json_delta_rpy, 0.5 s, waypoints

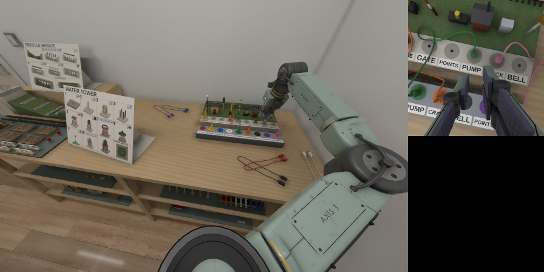R 871 -202 139, 35 6 -93, 19 -98 1, 18. Base. Camera 238 13 532, 72 11 -68, 15 -99 0

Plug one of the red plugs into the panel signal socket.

{"arm": {"position": {"x": -57.1, "y": -30.3, "z": 2.6}, "rotation": {"roll": -5.2, "pitch": 12.9, "yaw": 31.8}}, "base": {"forward": -0.1, "left": -0.1, "turn_left": 0.0}}
